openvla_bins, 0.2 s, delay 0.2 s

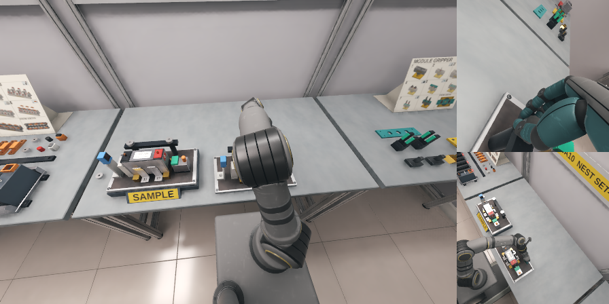R 188 -43 685, -1 59 81, 100 6 -3, 9, tips 21 32 102, 20 50 105, 3 56 104. Base. Head -6 53. Camera 633, 0 -60 -80

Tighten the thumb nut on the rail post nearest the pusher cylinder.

128 128 128 127 145 151 0 127 132 126 128 128 128 128 128 128 128 128 128 128 128
